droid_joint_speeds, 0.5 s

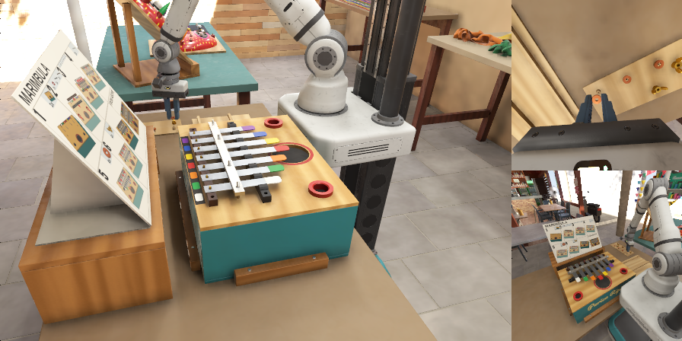R joints 31 41 111 0 28 -96, 487 -260 63, 0 0 -100, 91 -42 0, 17. Torso joints 485. Base. Camera 593 983 609, -27 -80 -53, -95 31 1

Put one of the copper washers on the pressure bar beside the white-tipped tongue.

[-0.33, -0.52, 0.27, 0.00, 0.24, 0.33, 1.00, 0.000, 0.000, 0.000, 0.000]
